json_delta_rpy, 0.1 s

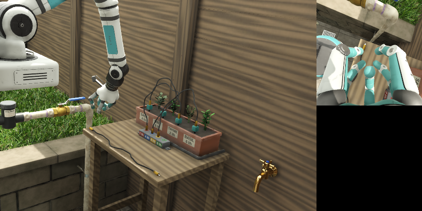R 513 183 925, 0 50 -87, 83 -48 -28, 35, tips 0 -37 146, 34 -11 147, 11 15 146, 13 -17 93, -17 -6 146. Camera -270 -1042 1432, 65 69 -31, 75 -66 10

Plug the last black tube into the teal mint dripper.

{"arm": {"position": {"x": -3.1, "y": 5.3, "z": -9.5}, "rotation": {"roll": 2.0, "pitch": 2.3, "yaw": -2.4}}}
